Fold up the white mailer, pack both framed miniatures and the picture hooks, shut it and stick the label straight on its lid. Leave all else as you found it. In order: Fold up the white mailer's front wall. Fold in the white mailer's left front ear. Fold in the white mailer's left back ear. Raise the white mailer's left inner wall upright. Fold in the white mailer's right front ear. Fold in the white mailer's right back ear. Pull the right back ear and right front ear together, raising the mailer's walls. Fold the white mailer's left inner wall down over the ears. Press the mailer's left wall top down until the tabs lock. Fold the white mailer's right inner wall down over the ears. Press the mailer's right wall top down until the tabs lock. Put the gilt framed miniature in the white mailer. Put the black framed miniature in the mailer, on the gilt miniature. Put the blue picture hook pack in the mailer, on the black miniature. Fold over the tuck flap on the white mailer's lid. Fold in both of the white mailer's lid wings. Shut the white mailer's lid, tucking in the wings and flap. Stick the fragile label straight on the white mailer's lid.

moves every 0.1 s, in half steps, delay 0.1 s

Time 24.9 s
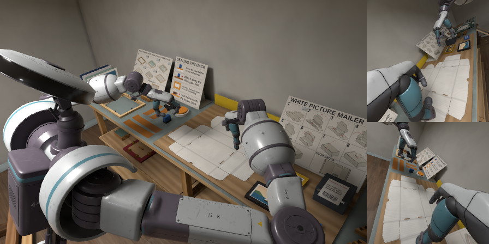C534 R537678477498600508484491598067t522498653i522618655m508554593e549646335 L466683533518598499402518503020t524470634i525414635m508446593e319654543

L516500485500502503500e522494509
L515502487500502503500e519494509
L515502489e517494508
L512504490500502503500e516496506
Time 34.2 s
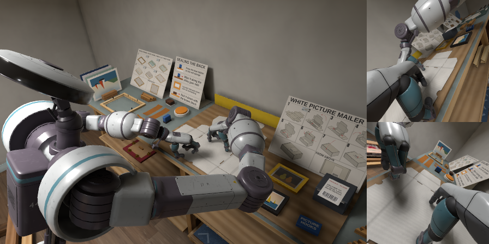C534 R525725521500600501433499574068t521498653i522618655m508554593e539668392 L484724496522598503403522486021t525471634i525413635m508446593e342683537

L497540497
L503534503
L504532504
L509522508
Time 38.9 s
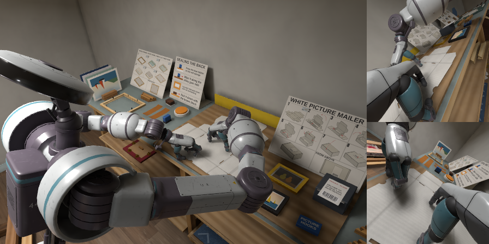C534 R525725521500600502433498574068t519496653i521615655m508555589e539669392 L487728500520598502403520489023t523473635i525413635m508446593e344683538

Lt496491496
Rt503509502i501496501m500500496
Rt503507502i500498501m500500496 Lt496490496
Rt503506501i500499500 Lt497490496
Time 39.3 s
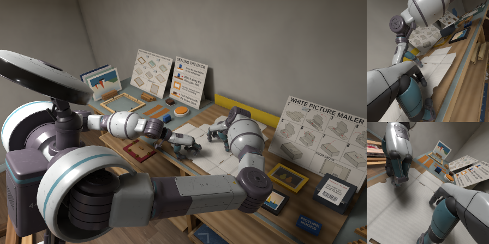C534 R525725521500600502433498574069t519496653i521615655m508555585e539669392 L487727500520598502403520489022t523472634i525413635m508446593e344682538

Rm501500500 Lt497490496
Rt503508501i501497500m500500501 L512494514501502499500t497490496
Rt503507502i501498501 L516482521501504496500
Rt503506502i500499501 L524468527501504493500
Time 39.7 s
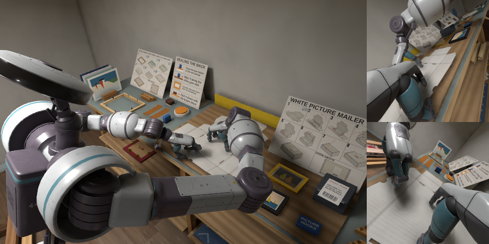C534 R525725521500600502433498574069t518496652i521616655m509555584e539669392 L487726500521598502403521489022t524472634i525413635m508446593e343682539

Rt503505501m500500502 L533458535501502487500t496490496
Rt503504501i501500500m500500503 L544460543501502484500
Rt504508501i501497500 L554472550502502486500t494490497
Rt504512502i501493501m500500499 L560490553501502490500t494492499
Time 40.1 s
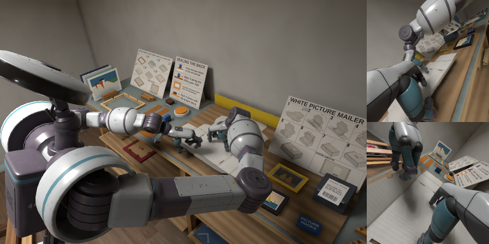C534 R525725521500600502433498574069t517496653i521615655m509555586e538669392 L492716505529596502405530491019t525468630i525413635m508446593e344679540

Rt504511502i501494501m500500496 L560508553501500493500e530498506
Rt504509502i501496501 L557522550t499501503e531502504
Rt503507501i500497500m500500497 L554530544t500505505
Ri500498500m500500499 L548536539t501508507
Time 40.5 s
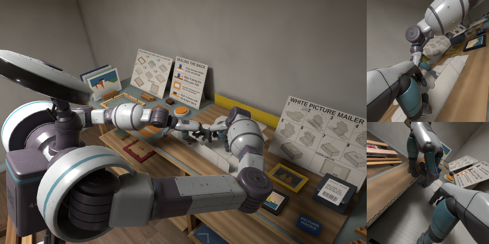C534 R525725521500600502433498574069t519496653i522615655m509555583e539669392 L503716514533594503406533491011t520461629i525413635m508446593e351679541

Rt503508501i500497500 L540534537t502507505
Rt502507501i500497500 L516518518t503507504
Rt502504501i500498500m500500501 L487498496t503507504
Rt502505501i500500501m500500503 L466484475t502506502
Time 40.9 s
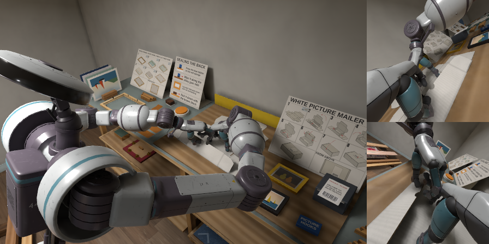C534 R526725521497600500434498575068t519496652i521615655m509555582e538669393 L507719517535594505407535492018t523469634i526414635m508446593e352680540

Rt502505501i500501500m500500504 L453482462
Rt502504501m500500504 L449496455497500503500
Ri501502499m500500503 L449506455497500506500t500500499e462494497
Ri501502500m500500503 L463510466t500498498
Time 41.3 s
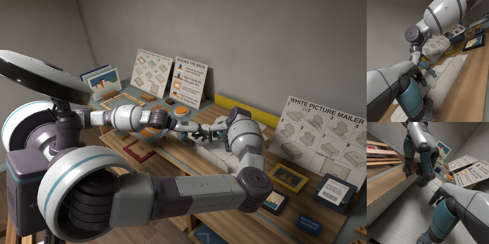C534 R525725521499600502433498574068t519496652i520615655m509555587e539669392 L497716509534594504406534491024t524473635i525413635m508446593e344680540

Rt502503501 L485506486t500497498
Rm500500502
Rm500500502
hold
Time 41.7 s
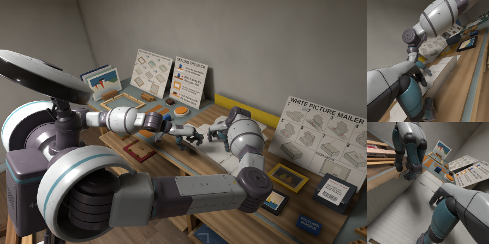C534 R525725521500600502433498574069t519496652i521616655m509554589e539669392 L493716505532595503406532491021t524471633i525413635m508446593e342680540

hold
L504504504
L506506505
Rm500500501
hold
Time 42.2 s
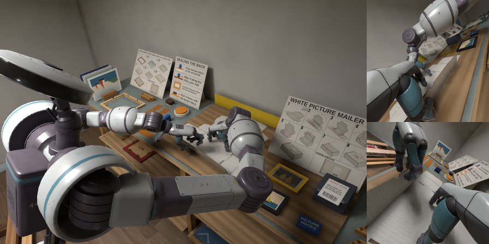C534 R525725521500600502433498574069t519496652i521615655m509554590e539669392 L493716505532595503406532491021t524471633i525413635m508446593e342679540

hold
R503512494 L500484500
R505486491e508502477 L496462496
R516472474506502508500e515494457 L494446495
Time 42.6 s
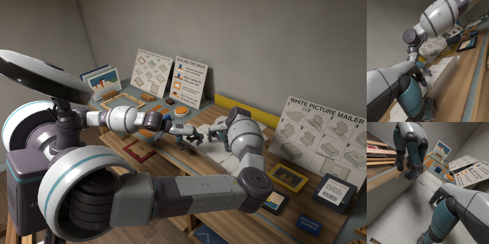C534 R526724521498600502433498574067t520498653i521617655m508554591e539668390 L493713505532595503406532491021t524471633i525413635m508446593e342678540

R528468449506506505500t501500500i500501500m500500502e520492437 L489450498
R537486428504508504500e518498421 L468472523501504499500
R538508426503508503500m500500501 L447500555500508497500
R528530449500506503500 L437516575498508496500
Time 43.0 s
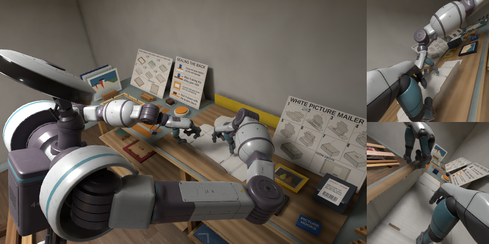C534 R533720508497600505437494577068t521498653i521618655m508554593e543667376 L487706510533594503406533494021t524470633i525413635m508446593e334670542

R513546477499504501500 L435520579498508496500
R504550493t501500500 L437518581498508496500
R503550497 L441520573498508496500e429436494
R501552496 L465548547e459470495
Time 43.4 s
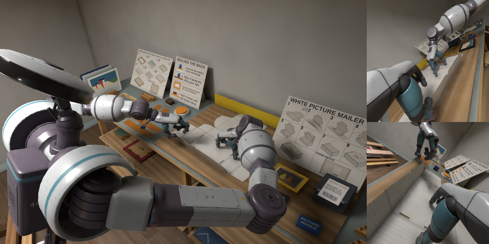C534 R534724506498600504438496579069t521496653i521618655m508554593e543669374 L473709526537593500407537499021t524470633i525413635m508446593e317657541

R505550494 L492576520500502500500
Rt502503501 L510590507
L516582509
Rt502502501 L523552516
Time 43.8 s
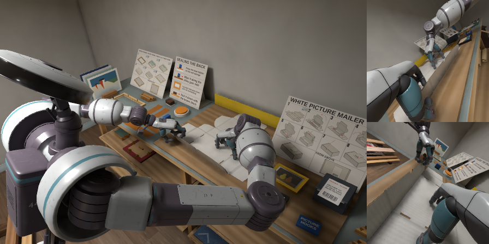C534 R534725505500600501438499579069t520497653i522619655m508554593e543668375 L472724528537593500407537500021t524470633i525413635m508446593e317662540

Rt502502501 L531522526
L538498532500502503500
Ri500498500 L538494532499506504500
Rt503502501 L539492528500510506500
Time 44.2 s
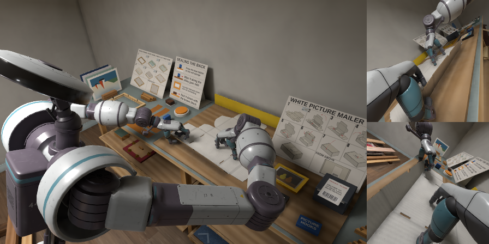C534 R534725505500600501438499579069t520498653i522619655m508554593e543668375 L478726534536593499407536501021t524470633i525413635m508446593e323662542

L543492524500512508500
Ri500497500 L553490516500514511500
L563488509501518514500e576486524
Rt503502501 L571490494502522515500
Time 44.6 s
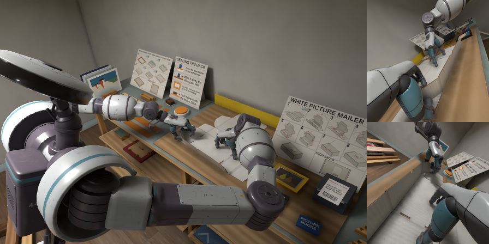C534 R534725505500600501438500579069t521497653i522619654m508554593e543668375 L487723537529596496405530512021t524471633i525413635m508446593e336660546

Ri499497501 L571494479502526515500t499499500
Ri499497501 L559498465503532514500
L549502458502536513500t500495498
Rt504503501i500497501 L538508453503536511500t500494497m500502499
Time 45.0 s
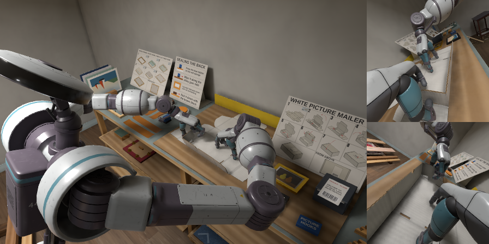C534 R534725505500600501438499578069t521497654i521619655m508554593e543668375 L497722530518598493408520534022t523472634i525413635m508445593e353660549

L529510451503536511500
L516514447506536511500t501497499
Rt503502500 L509516446505534510500e547500499
Ri500496500 L501520446503522508500t501499500m500499500
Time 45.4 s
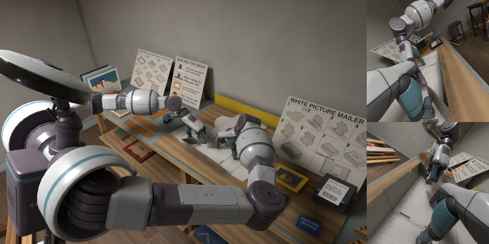C534 R534725505500600501438500578068t521498654i521619655m508554593e543668375 L500724519510599494419512557018t524468632i525413635m508446593e365662549

L497522456502510504500t501501500
L500510497499498501500
L510490545497490497500t501502501
L511482565494478495500
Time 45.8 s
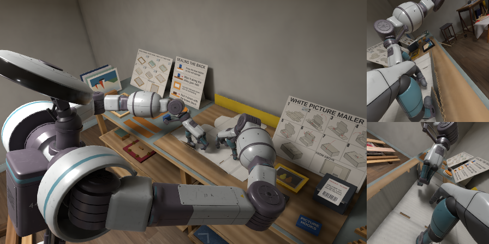C534 R534725505500600501438499578068t521498653i521618654m508554593e543668375 L500724517509599494419511558019t524469632i525413635m508445593e365662548

L506494552494476495500t500502501
hold
hold
hold
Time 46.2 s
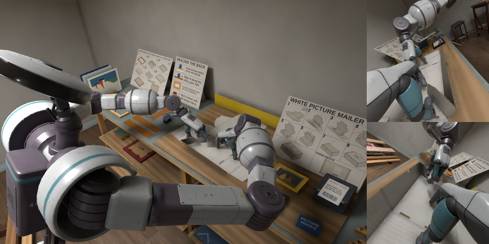C534 R534725505500600501438499579068t521498653i521618654m508554593e543668375 L500723523513599492414515549021t524471633i525413635m508445593e361662549

hold
R506506503500500500500
hold
Rt500499500
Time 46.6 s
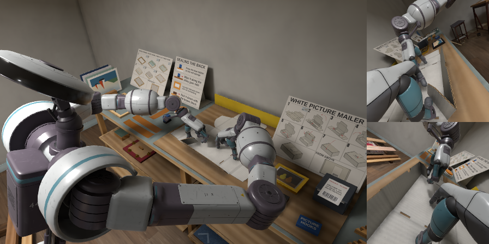C534 R535724506502600499438501578065t524500654i522616655m508554593e543667376 L501723523512599493414515549021t524471633i525413635m508445593e361662549

Rt498498500i500500501
hold
Rt498498499
R497522497502500504500t498499499 L497504503499498499500t500499500
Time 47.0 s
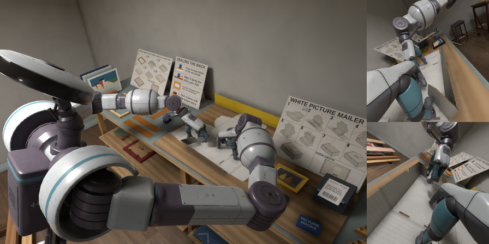C534 R535725506500600501438499579067t522498654i521616656m508554593e543668375 L501723524513599493414515549021t524471633i525413635m508445593e361662549

R494542495506500508500i500501499 L495500506499494499500
R494550492507500507500i500502499 L485482522498482496500
R500550492 L479456541497472492500
Rt503504502 L474434555495466490500
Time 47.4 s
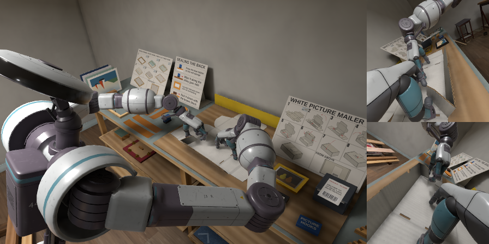C534 R534725505500600502438498579071t518495652i521618655m508554593e543669374 L497717528517598493409518538020t524470633i525413635m508445593e354659549

L473426556495466490500
Rt505505502 L481446542497474492500e446466502
L495478520
Rt506506501 L506500505
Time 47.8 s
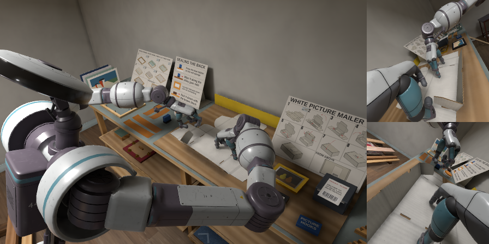C534 R534725505501600502438499579070t518495653i521618655m508554593e543669374 L492705536524597495405524521020t524470633i525413635m508445593e343653550

Rt507506501
Rt507506501
Rt508506501
L510508512500504503500
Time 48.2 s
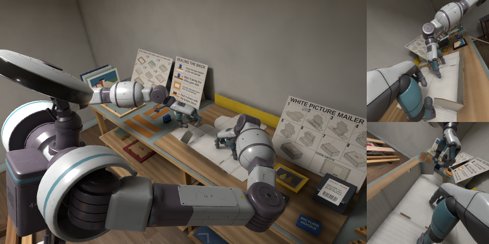C534 R534725505501600502438499578070t519496653i522619654m508554593e543669375 L492706535524597495405524522020t524470633i525413635m508445593e343653550

Rt509507501 L523522540500518503500
Rt509507502 L535536565500534503500
Rt510507502 L542542579500540503500
Ri500498500 L543542577500540503500
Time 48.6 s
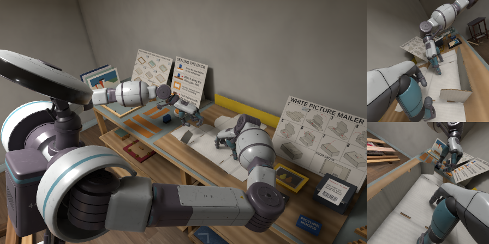C534 R534725505501600502438499578070t519496653i522619654m508554593e543669375 L497711546521597491411523540020t524470633i525413635m508445593e354658549

Rt510508502 L541540576500538503500
Rt510508502i499498501 L540542575500538503500
L540542575503538503500e624508486
Rt511509502 L538544568503536503500e628498482
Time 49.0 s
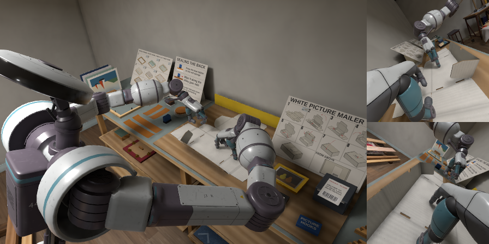C534 R534725505501600502437499578070t520496653i522619655m508554593e543669375 L504719561517597485426523563020t524470633i525413635m508445593e377664547

Ri499497500 L529546548503524503500
Rt511509502 L518554528503514506500
Rt511509502 L511552515
L510542504
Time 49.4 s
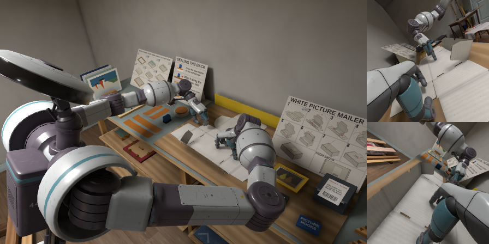C534 R534725505501600502437499578070t520496653i521619654m508554593e543669375 L508728567514598483435522572020t524470633i525413635m508445593e393665543

Rt512510502 L513528495
Ri500496500 L518514487t500501500
L522512482500500500500
Rt512511502 L522510482
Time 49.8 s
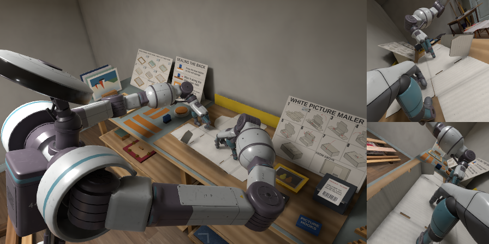C534 R534725505501600502437499578070t520496653i521619654m508554593e543669375 L509730566514598485434520572022t524471633i525413635m508445593e394666542

Rt512511501i500496501 L519504485
Rt512512501 L516498488t500498500
Rt511514501 L515488489t500497499e497490506
Rt511514502 L515476487t500495498
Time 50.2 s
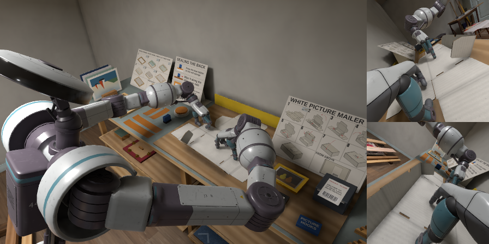C534 R534725505500600502437499578071t522495652i522618654m508554593e543669375 L511729565514598485434520572025t524475636i525413635m508445593e394666542

Rt510515502 L523462478t500493497
L533456467t501492496
Rt509517502 L545460454t501491496
L553474445t502490496
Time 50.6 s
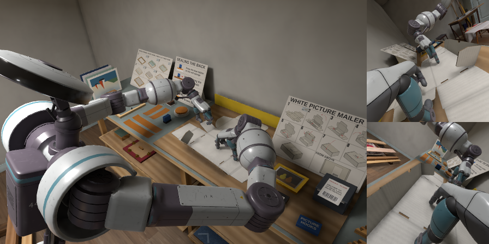C534 R534725505500600502437498578072t525493652i522617655m508554593e543669374 L514718560514598485434520572024t522473633i525413635m508445593e394662544

Rt506519503i499499501 L557496438t503491497e525500493
Rt506520503 L557520441t503494501e529508489
L553540445t503500504e530516485
Rt506520502i500499500 L548550454t502504505
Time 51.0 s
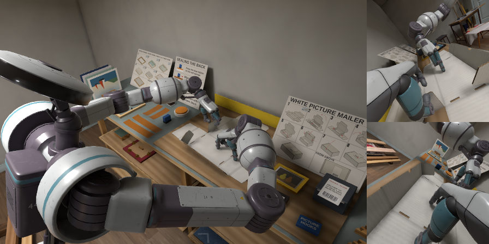C534 R535725504500600502437499578070t524496653i521618655m508554593e543669374 L525718548513598485434520573015t525464630i525413635m508445593e400662542

Rt505520502 L542544463t501504503
L534550469t500504502
Rt503520502 L525552479
Rt503521502 L515540492t499503501
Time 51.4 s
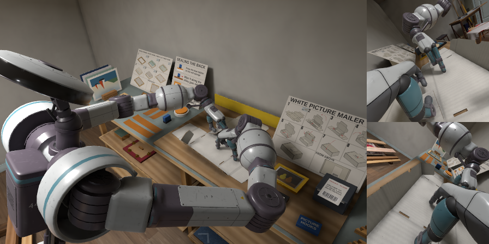C534 R535725504500600501437499578070t524496653i522618655m508554593e543669374 L531727540514598484434521572019t526469633i525413635m508445593e405667538

Rt502521501i499498499 L498498511
L484460526e477476519
Rt501522502 L472444545t499502501e467466527
Rt501522502 L463446553t499501500e467468524
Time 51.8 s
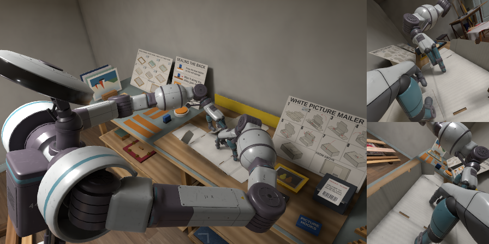C534 R534725504500600501438499578071t524495653i521619654m508554593e543669374 L527720544514598485434521572021t525471634i525413635m508445593e401664541

Rt501523502 L460444558t499500499e466470523
Rt501523502i499498501 L464444554t500499499e468470520
Rt500524502 L480470533
hold
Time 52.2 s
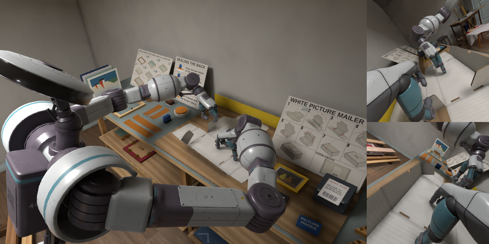C534 R534725504500600501438499578071t523495653i521618654m508554593e543669374 L519708554515598485434521572021t524471633i525413635m508445593e395658545

Ri500498501
Rt500524502 L506510505
Rt500524502
Rt500525502
